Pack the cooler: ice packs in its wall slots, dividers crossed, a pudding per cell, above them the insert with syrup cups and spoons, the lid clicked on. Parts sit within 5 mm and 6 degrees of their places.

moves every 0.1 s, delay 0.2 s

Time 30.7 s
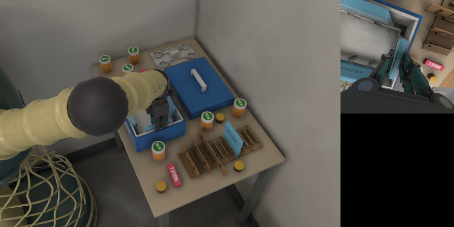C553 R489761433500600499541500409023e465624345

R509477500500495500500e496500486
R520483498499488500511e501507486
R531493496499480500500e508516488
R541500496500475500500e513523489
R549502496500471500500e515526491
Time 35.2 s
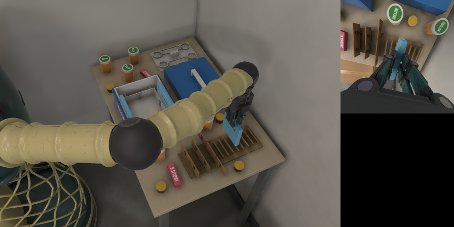C553 R554741430501600500595499531016e479651342

R456489528500520501500e492480507
R455490529500520501500e492479509
R455490529500521500500e491478512
R456489529500521500500e491477514
R455490529500520501500e490477516
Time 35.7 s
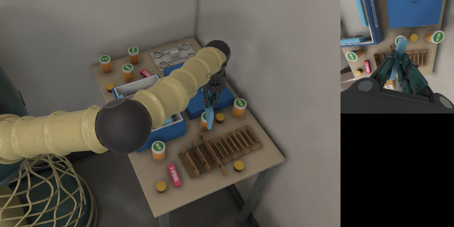C553 R533735444501600499600499496016e474638347

R456490529501520501500e489477518
R456491528501520500500e488477519
R455489529500520500500e487476522
R455489529500520501500e486475524
R455490529500520501500e485475525
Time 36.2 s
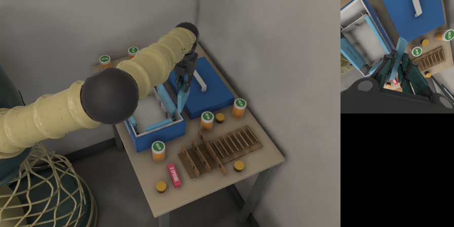C553 R508730460501600499591499458016e468625357

R456490528500520500500e483475526
R456490528501520500500e481476528
R456489529501521500500e479476529
R456490529500520501500e478477531
R456493528500519501500e477478532
